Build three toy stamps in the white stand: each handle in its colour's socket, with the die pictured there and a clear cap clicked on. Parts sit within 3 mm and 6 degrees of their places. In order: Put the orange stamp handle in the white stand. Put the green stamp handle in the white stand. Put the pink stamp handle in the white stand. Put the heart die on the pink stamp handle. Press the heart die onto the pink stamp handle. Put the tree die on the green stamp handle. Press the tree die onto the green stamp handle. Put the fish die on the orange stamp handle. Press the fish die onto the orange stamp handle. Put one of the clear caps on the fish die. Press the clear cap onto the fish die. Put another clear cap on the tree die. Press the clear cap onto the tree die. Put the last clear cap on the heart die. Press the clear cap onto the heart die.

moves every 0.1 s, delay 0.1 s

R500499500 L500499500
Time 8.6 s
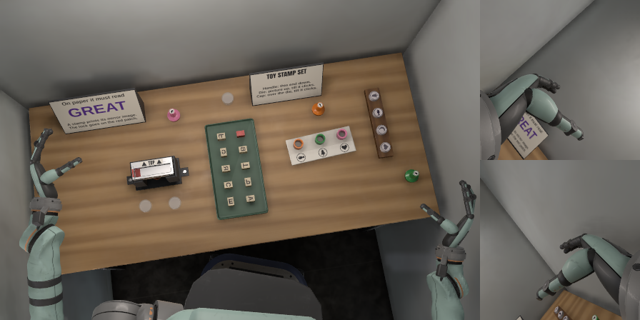C577 R608790293449491586585476548080t513490603i518589604m503590605e601796174 L398768317564485575575493434081t513510603i518411604m503411605e393797200

Lm500501500
Li498500500m500516499
Li496500500m500537488
Li496500500m501547468
Li497500500m502535463
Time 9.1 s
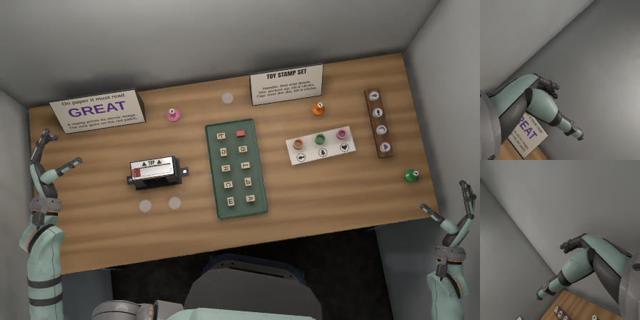C577 R608790293449491586585476547080t513490603i518589604m503590605e601796174 L398768317564485575575493434068t513510603i514411604m504448592e393797200

hold
hold
Lm500501494
Lm500500496
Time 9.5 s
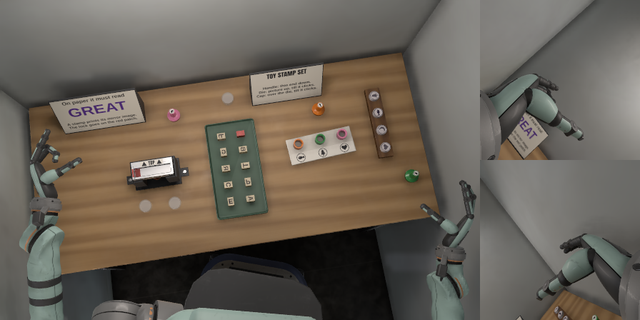C577 R608790293449491586585476547080t513490603i518589604m503590605e601796174 L398768317564485575575493434060t513511603i513411604m505464566e393797200

Rm500499500
Ri498500500m500484499
Ri496500500m500463488 Lm500500499
Ri496500500m501453468
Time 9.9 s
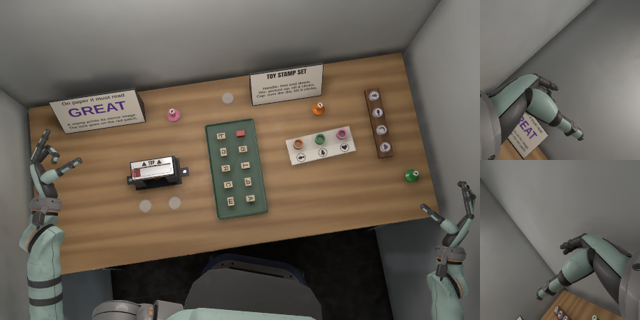C577 R608790293449491586585476547078t513490603i516589604m503571603e601796174 L398768317564485575575493434061t513511603i513411604m505464563e393797200

Ri497500500m502465463
hold
hold
Rm500499494
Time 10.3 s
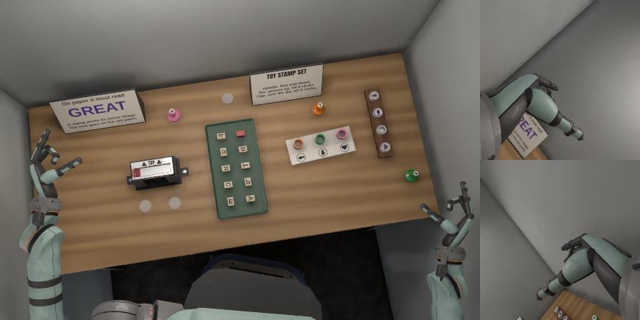C577 R608790293449491586585476547060t513489603i513589604m505537567e601796174 L398768317564485575575493434061t513511603i513411604m505464562e393797200

Rm500500496
R498500503499499500500m500500497
R489507511496496500500
R474517524490491500500e502509520
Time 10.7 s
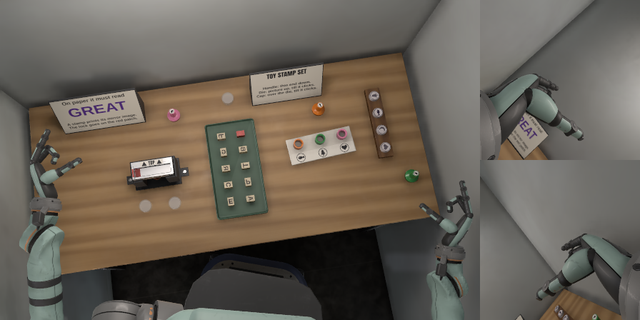C577 R606791295447493585583477550060t513489603i513589604m505536563e602797175 L398768317564485575575493434061t513511603i513411604m505464562e393797200

R460528538483488499500
R451535547478487496500e503513545
R449538550475489493500e506509553
R456535549474496489500e505506558
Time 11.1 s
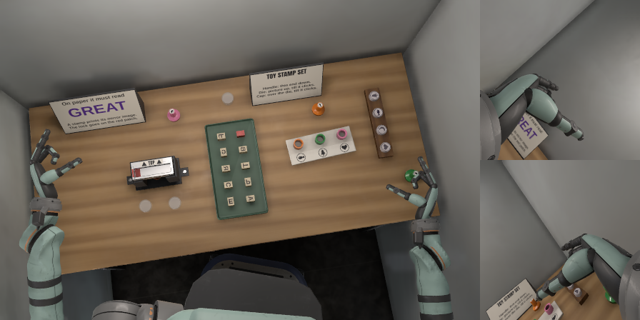C577 R586807314433519572572492569060t513489603i513589604m505536563e603802194 L398768317564485575575493434061t513511603i513411604m505464562e393797200

R468526546477503486500e503503558
R480513541483508484500e502498555
R489502533490510485500e501494547
R496495524496510488500e500494535
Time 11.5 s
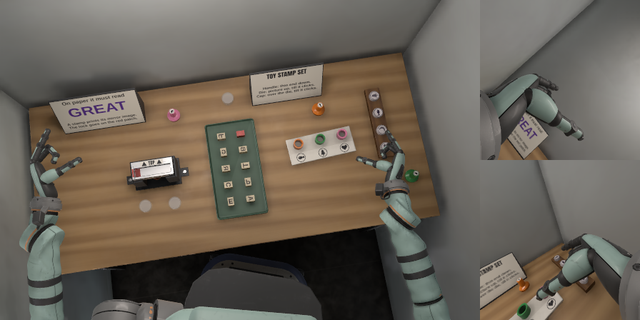C577 R577816332447550569577494563060t513489603i513589604m505536563e604802217 L398768318564485575575493434061t513511603i513411604m505464562e393797200

R499494513499507492500e500496521
R500495504
hold
hold
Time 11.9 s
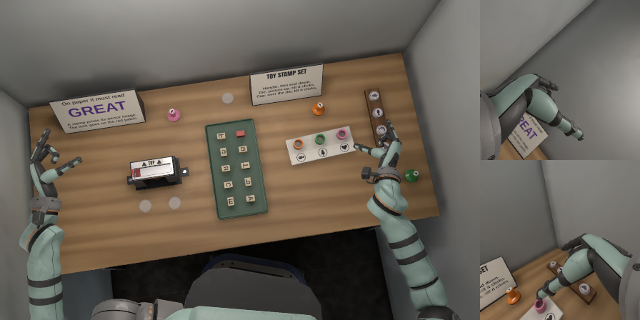C577 R577814336456554571580489559060t513489603i513589604m505536563e604801222 L398768318564485575575493434061t513511603i513411604m505464562e393797200

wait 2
R500499500
R497501503499502500500t500505501i500496501
R491504508497504500500t500510501i500490501
R483509514494507499500t500512501i500488501
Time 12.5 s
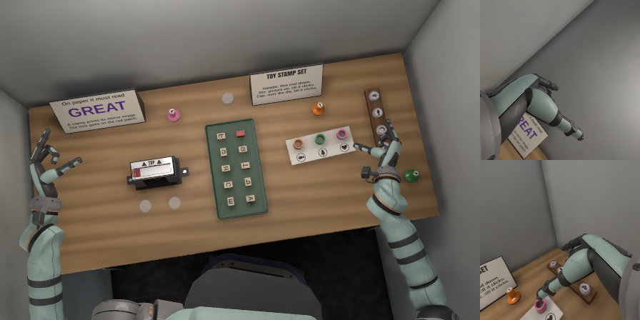C577 R576815337457555571581490557056t513492604i513586605m505536563e601803225 L398768317564485575575493434061t513511603i513411604m505464562e393797200

R475514521492510499500t500513500i500487500
R470517526491512499500t500512500i500489500e455509535
R468517527490512498500t500504500i500496500
R469518526491512498500t500502500i500498500
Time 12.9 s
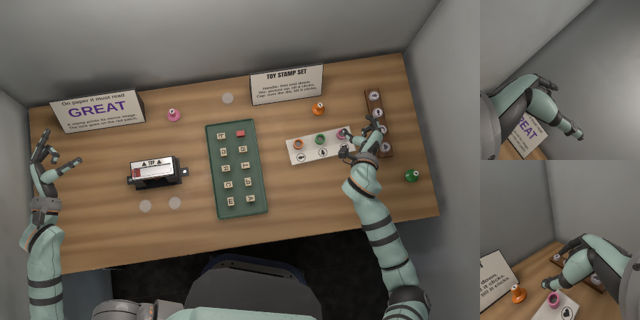C577 R565822347468564570589495545033t513507605i513570605m505536563e582807240 L398768318564485575575493434061t513511603i513411604m505464562e393797200

R472520525492511499500t500502500i500498500
R479519520494508499500t500508500i500491500m500500498
R489517512t500502500i500498500m500500499
R496512506499501500500
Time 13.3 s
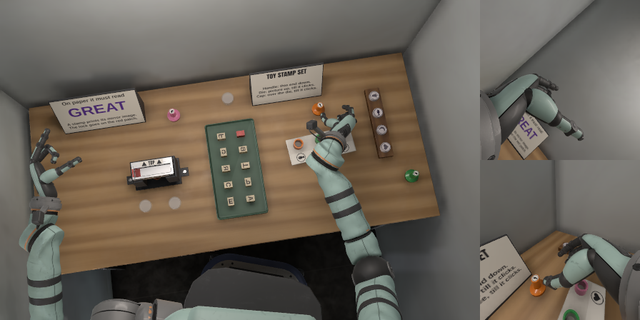C577 R554832358479572566594497533027t513512605i513565605m505536562e567804252 L397768318564485575575492434061t513511603i513411604m505464562e393797200

R500506502m500500501
Rt500499500
hold
hold
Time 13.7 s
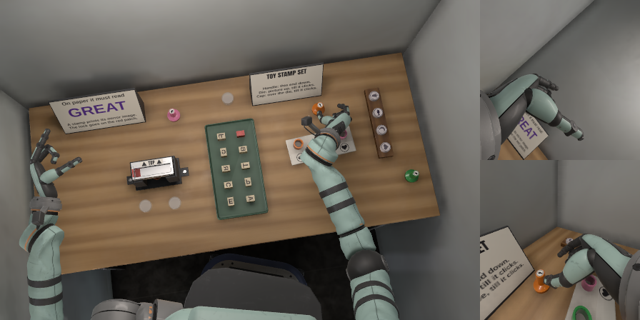C577 R554835359479572566594498533029t513510605i513568605m505536562e567803253 L398768318564485575575493434061t513511603i513411604m505464562e393797200

hold
R501498499
R502497498
hold
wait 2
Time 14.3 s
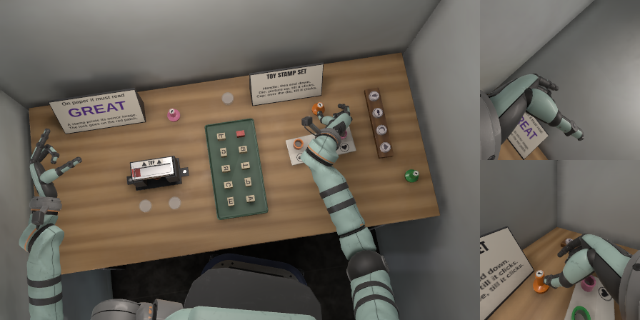C577 R554834359479572566594498533029t513510605i513568605m505536562e567803252 L398768318564485575575493434061t513511603i513411604m505464562e393797200

R499502503t500505500i500495500 L512503501498502498500t500495501i500504501
R497507507 L525508503496504495500t500490501i500510501
R497509508t500505500i500495500 L536511506494506492500t500488501i500512501
R498508508t500504500i500495500 L543515507492508490500t500494500i500506500
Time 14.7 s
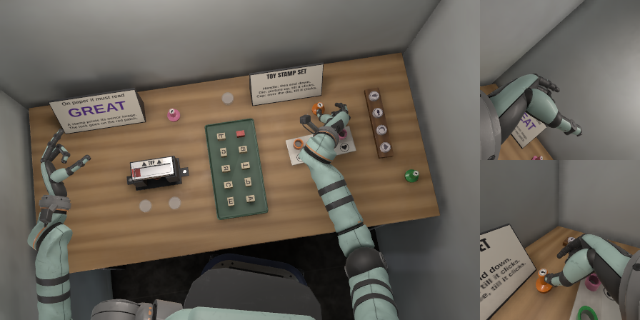C577 R553837361479572566594498533022t513515605i513563605m505536562e565802255 L407772319567485573571483431047t513502605i513421605m505464562e398802203

R499506506t500504500i500495500 L548517507491509489500t500495500i500504500
R499503503t500504500i500495500 L549517508490509488500i500503500
R500501501t500505500i500495500 L549518508490509488500t500492500i500509500m500500499
Rt500505500i500495500 L549519508490509488500t500498500i500503500m500499500
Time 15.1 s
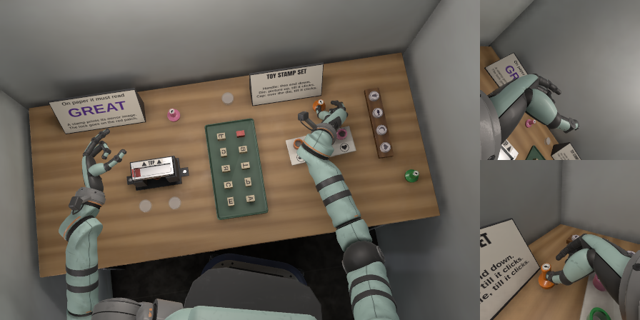C577 R552840364479572566594498533015t513519605i513557605m505536562e564800257 L428780323573482566556462427038t513496605i513427605m505464562e409810209

Rt500505500i500495500 L549519508490510489500i500499500m500500501
Rt500505500i500495500 L549518508490510489500t500502500m500500501
Rt500505500i500495500 L549519508490510488500
Rt500505500i500495500 L549519508490510488500e514506516
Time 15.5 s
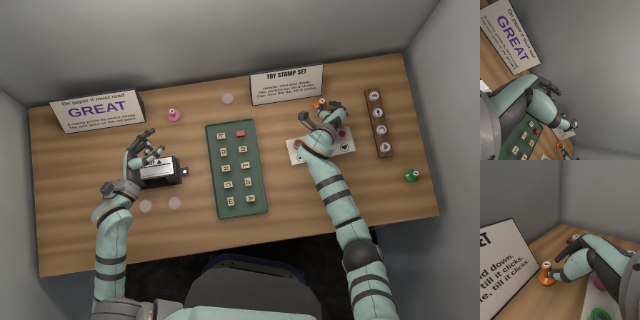C577 R552840364479572566594498533006t513525605i513551606m505536562e564800258 L450789326578477558537442427038t513496605i513426605m505463563e419815216

Rt499505500i500495500 L549519508490509488500e509504517
R500496499t500505500i501494500 L549519508490509488500e504503519
R499487498501500501500t500506500i501494500e505501499 L549519508490510489500e503503521
R498477496501500504500t500506499i501495499e507502497 L548519508490509489500e508503522
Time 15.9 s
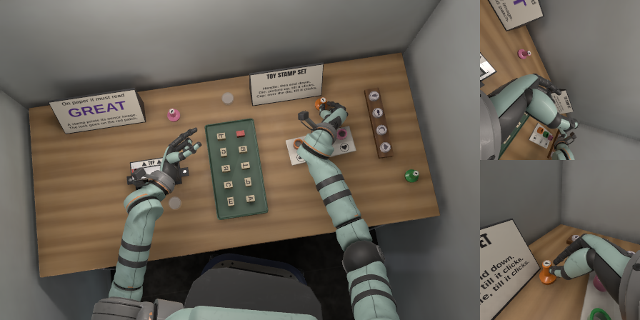C577 R552837364479572566594498533000t513531605i514545606m505536562e565800257 L472798330581471550515427433038t513496605i513426605m505463563e423817224

R494475492502500509500t500506499 L547518508491509489500e505501523
R490478488503499514500t500503499i500496499 L543517507492508490500e504500523
R487482487504499517500t500504499i500495499m500500498 L534514505493506492500e506500519
R486485487504499518500m500500497 L524509503495504495500e503499515
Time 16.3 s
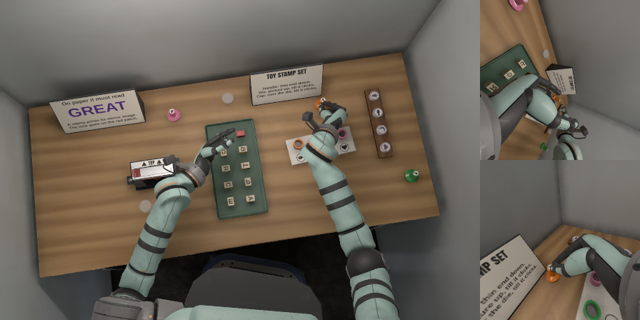C577 R548828360465564569593515534000t513534604i514543605m505536562e566804252 L491805333582464545496418442038t513496605i513426605m505463563e426817233

R487487487504499518500 L512504502497502498500
R487488487504499518500m500500497 L503501500499501499500
R487489487504499518500i501495498 L500499499
R486489487504499518500
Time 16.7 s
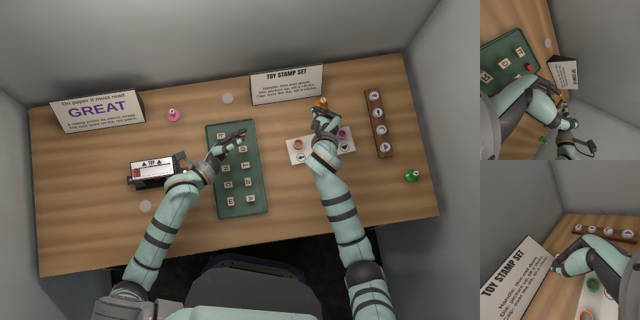C577 R541823354449547572585537537000t512533605i514542605m505537558e565808245 L494806333582463544493417445038t513496605i513426605m505463563e426817235

R487489488504500518500t501505499m500500499
R487489488504499518500e500507488
R488489488504499518500t501504498i501496499e501506488
R488489488503499518500e498506487
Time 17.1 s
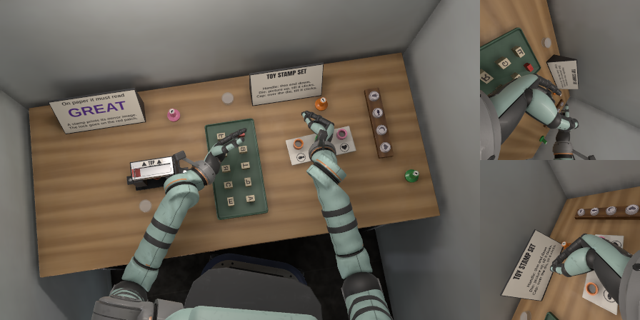C577 R535818350438527573572557540000t513534605i514543605m505537557e564811239 L494806333582463544493417445038t513496605i513426605m505463563e426817235

R487489488504499518500t500503498e497505487
R486489487504499518500
R486489487504499518500i500497499
R486489488504499518500
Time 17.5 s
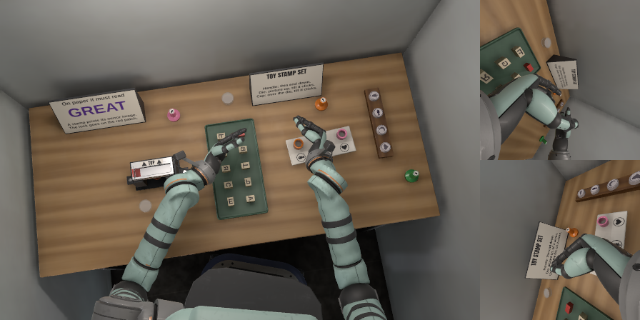C577 R529813345433505574554572544000t513533604i515542605m505537557e562814233 L494806333582463544493417445038t513496605i513426605m505463563e426817235

R486489488504499518500
R485489487504499518500
R485489487504499517500
R485488487504499517500e496503488
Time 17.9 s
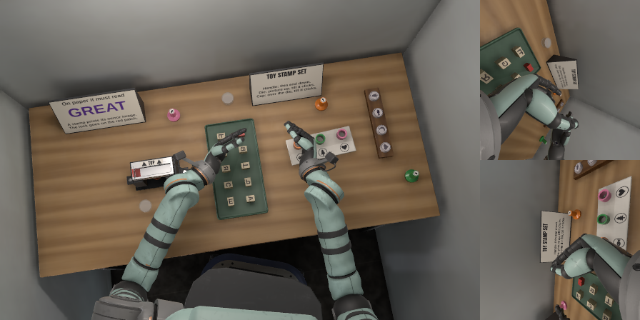C577 R522808339433482573533580550000t512533604i514542605m505537557e558816226 L494806333582463544493417445038t513496605i513426605m505463563e426817235

R484488487504499518500
R483490489503499516500
R480492493502499511500e492501497
R480495497502499506500i501498499e495500502
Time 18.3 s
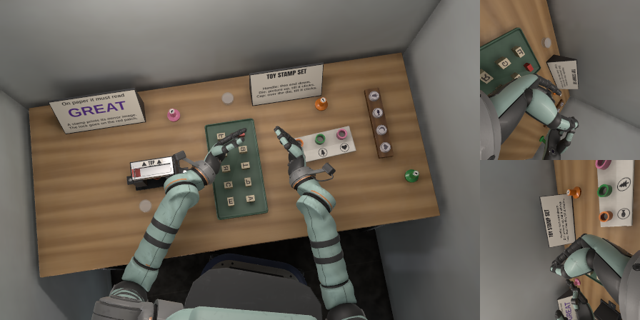C577 R514803335439465571514583554000t512533604i514542605m505537557e555817223 L494806333582463544493417445038t513496605i513426605m505463563e426817235

R487497499e498499503
Rt500503499e500499502
R500499499t500504499
hold
hold
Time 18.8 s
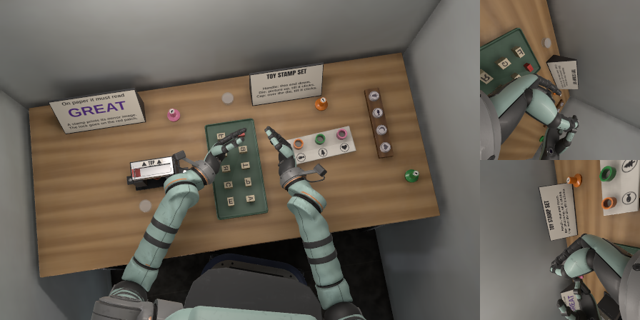C577 R511803335439463570512583555000t512532604i515540605m505537557e554816223 L494806333582463544493417445038t513496605i513426605m505463563e426817235

Ri500500499
Rm500500501 L500498499
Rt500504499i500501500 L500497498
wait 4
Ri500501500
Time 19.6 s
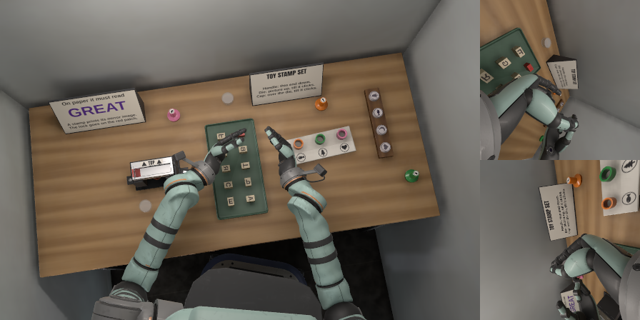C577 R511803335439463570512583555000t512531604i515540605m505537559e554816223 L494806333582463544493417445038t513496605i513426605m505463563e426817235

hold
Rm500500501
hold
Rt500503499
Ri500501500
hold
Rt500503498
hold
Rt500504498m500500499
R502497499500500499500t500503499
R507494498499500497500t500495501i499510502m500500501e509500503
R512494499499500493500t500483501i498524502m500500503e515500505
R516500503499500488500t500477500i498530501m500500504e516498508
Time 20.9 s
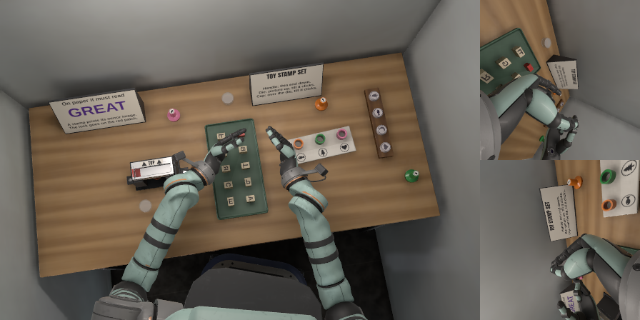C577 R513802335438466570515583554000t512529604i515544606m505536559e557816224 L494806333582463544493417445038t513496605i513426605m505463563e426817235

R518506508498500485500i498522499e515497511
R518509510497500483500t500490499i499511498e517496514
R517509510497500482500i500503499e520494516
R517508510498500482500t501500500e519493515
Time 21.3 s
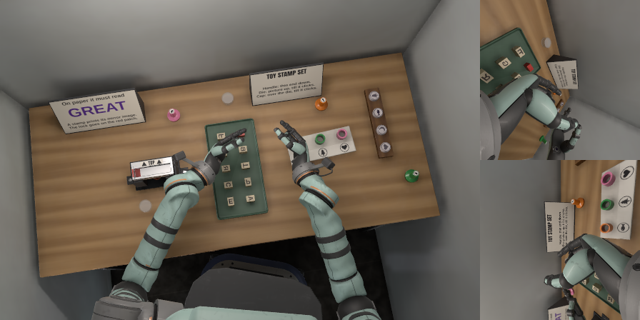C577 R520806339432484571534579551031t512509604i513570606m505536563e565815230 L494806333582463544493417445038t513496605i513426605m505463563e426817235

R517508509498500482500i500499500
R516508509497500482500
R516508509497500482500
R516508509498500483500
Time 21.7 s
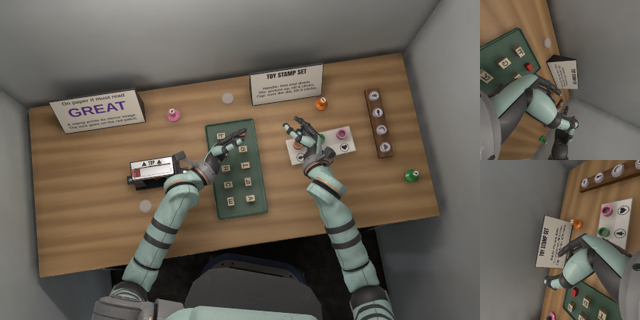C577 R528811343430506571554569548031t513509604i513569606m505537563e571812235 L494806333582463544493417445038t513496605i513426605m505463563e426817235

R515508509498499482500t500501501i500499500
R515507509497500482500e510492514
R516507509497500482500e507493513
R515508509497500482500e501495511
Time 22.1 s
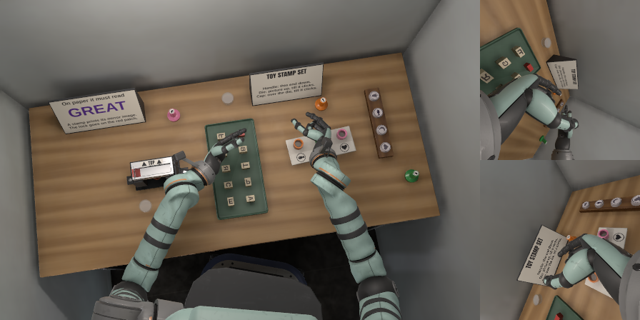C577 R535815348434527570571554546030t513510605i513568606m505537563e574809241 L494806333582463544493417445038t513496605i513426605m505463563e426817235

R514508509498500482500e500495510
R514508509498500482500
R515508509497500482500
R516508509497500483500
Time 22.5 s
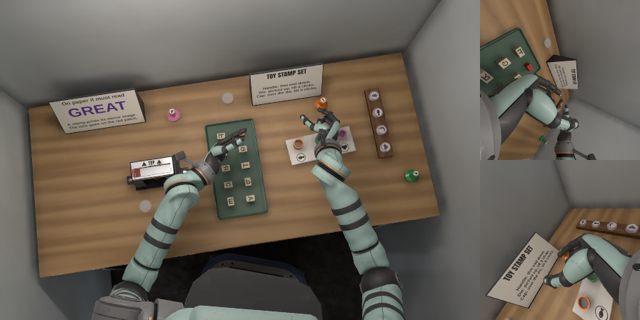C577 R542820352444547568583534544029t513510605i513568606m505537563e575806245 L494806333582463544493417445038t513496605i513426605m505463563e426817235

R516509510498500483500
R515510510498500482500
R515510510497500482500e503490514
R514512511497500483500
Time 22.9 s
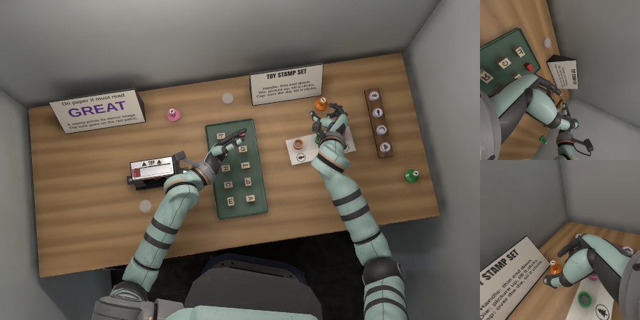C577 R549826357459563565589513544029t513510605i513568606m505537563e576803251 L494806333582463544493417445038t513496605i513426605m505463563e426817235

R512515511498500485500
R506517509499500491500
R500515507500499496500
R499508503
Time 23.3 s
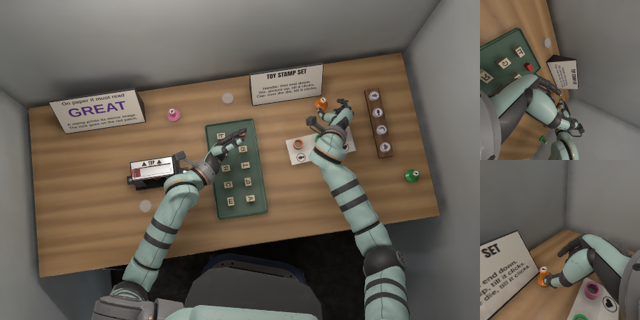C577 R553834362471572563590498544029t513510605i513568606m505537563e574800255 L494806333582463544493417445038t513496605i513426605m505463563e426817235

R500501500500500500500
hold
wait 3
R499498499
hold
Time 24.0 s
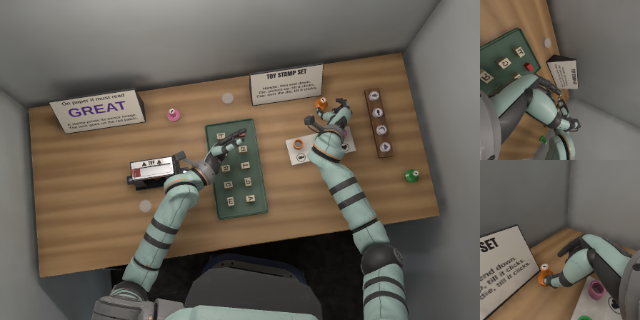C577 R553835362471572563590498544029t513510605i513568606m505537563e574800256 L494806333582463544493417445038t513496605i513426605m505463563e426817235

hold
R498503503i500499500
R496507507t500504500i500495500
R495508508
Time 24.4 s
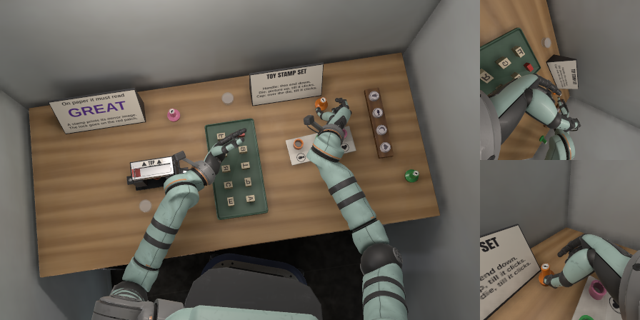C577 R553836363471572563590497544029t513510605i513568606m505537563e572799257 L494806333582463544493417445038t513496605i513426605m505463563e426817235

R495507508t500504500i500495500
R497506505t500504500i500494500
R498503503t500505500i500494500
R499501501t500505500i500494500
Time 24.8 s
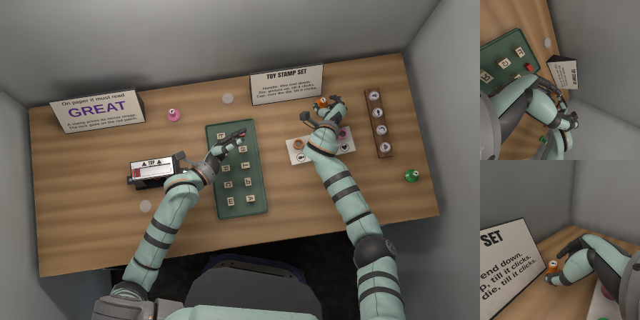C577 R551840367471572563590498544021t513515605i513561606m505537563e569797261 L494806333582463544493417445038t513496605i513426605m505463563e426817235

Rt500505500i500494500
Rt500506500i500494500
Rt500506500i500494500
Rt499506500i500493500
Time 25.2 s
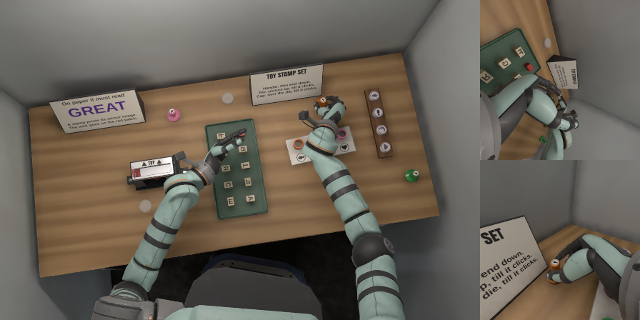C577 R551841367471572563590498544011t513522605i513554606m505537563e568796261 L494806333582463544493417445038t513496605i513426605m505463563e426817235

Rt500506500i501493500
Rt500504499i500496499
R500496499t501509497i502491496m500500498
R500487498500500501500t501515495i502486494m500500497
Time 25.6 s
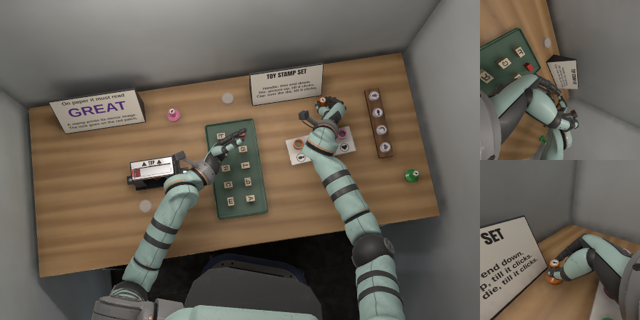C577 R551840367471572563590498544007t513524605i513551606m505537563e568796261 L494806333582463544493417445038t513496605i513426605m505463563e426817235

R498477496501500504500t502517494i503484493e509501497
R494475492502500509500i502485494m500500497
R489477487502500515500t501512497i502489497
R488481485502501517500t501510497i501490497m500500497
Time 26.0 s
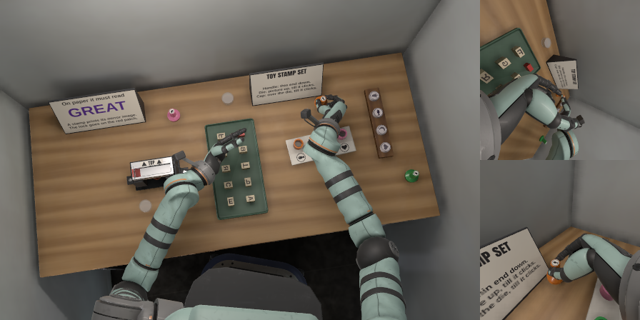C577 R548832365464568564590506544005t513525604i513549605m505537559e572799257 L494806333582463544493417445038t513496605i513426605m505463563e426817235

R487485486503501518500t501511497i502489496
R487487486503500518500t501513496i502487495m500500497
R488488486503500518500t501509498i501491497e504509486
R487488486503500518500m500500498e503508486
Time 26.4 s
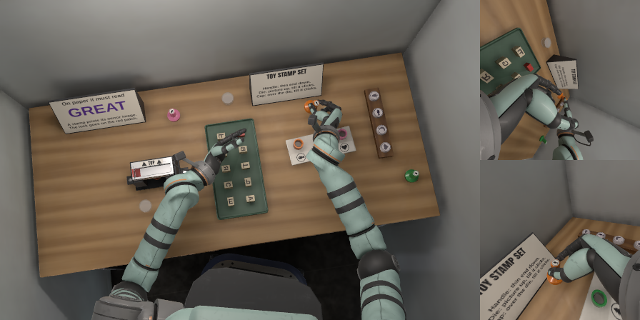C577 R542825359448553567585528544005t513525605i514550606m505537556e573804250 L494806333582463544493417445038t513496605i513426605m505463563e426817235

R488489486503500518500t501508498i501492498m500501498e501508486
R488489486503500518500i501493498e500509486
R487488486503500519500e498509486
R487488486503500519500e497508486
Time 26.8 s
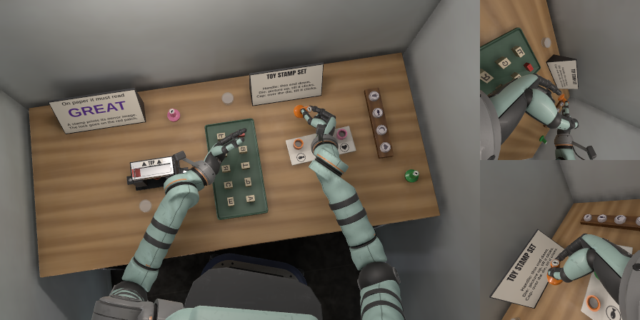C577 R536820353436534569575548545006t513525605i513550606m505538554e573808243 L494806333582463544493417445038t513496605i513426605m505463563e426817235

R487489487503500518500e497507486
R487489487503500518500
R487489486503500518500
R487489486502500518500
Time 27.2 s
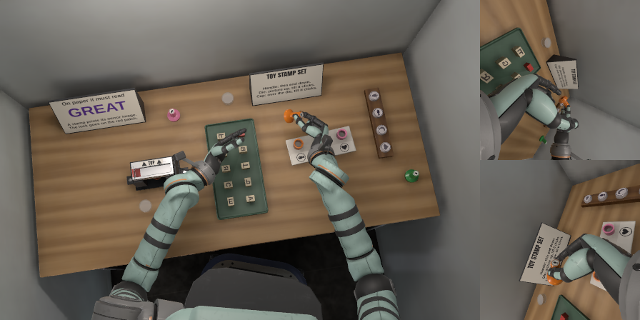C577 R530815348430511571559565548006t513525605i513550606m505538554e570811237 L494806333582463544493417445038t513496605i513426605m505463563e426817235

R487489486502500518500
R486489486503500518500
R486488486503501518500e492506486
R486488486503501518500
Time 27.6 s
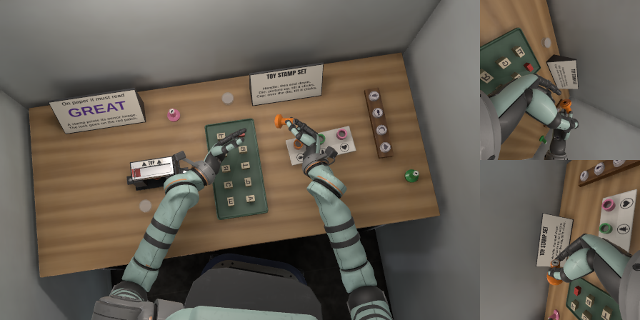C577 R524810342431489571540577550006t513525605i513550606m505538554e566814230 L494806333582463544493417445038t513496605i513426605m505463563e426817235

R485488486503500518500
R484488486503500518500
R483489487503500516500
R481492492502500511500
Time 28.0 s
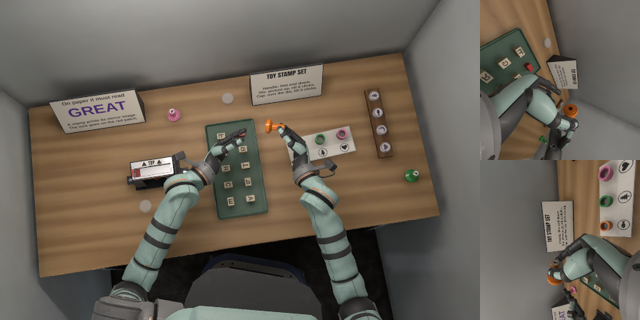C577 R517805337437468571519583553006t513525605i513550606m505538554e560817224 L494806333582463544493417445038t513496605i513426605m505463563e426817235

R480495497501500506500
R487497499
hold
hold
